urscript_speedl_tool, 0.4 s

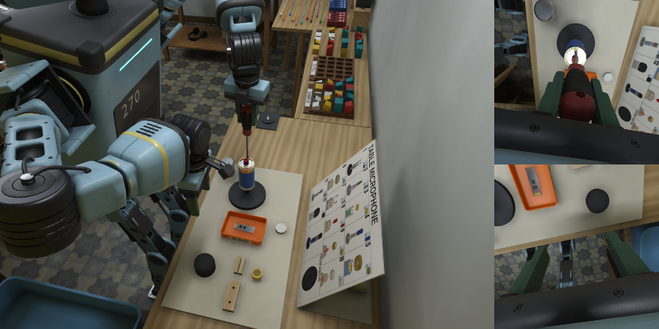R -127 638 516, -1 100 -1, -22 -1 -98, 74. L -9 566 741, 0 100 0, 93 0 -36, 31. Base. Camera 889, -1 71 70, 100 2 0

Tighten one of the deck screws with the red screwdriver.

speedl(in_tool([0.000, 0.000, 0.000, 0.00, 0.00, 0.00]), a=5) # right
rq_move(82) # right
speedl(in_tool([-0.001, 0.000, -0.010, -0.01, 0.00, 0.00]), a=5) # left
rq_move(255) # left
set_base([0.000, 0.000, 0.000])
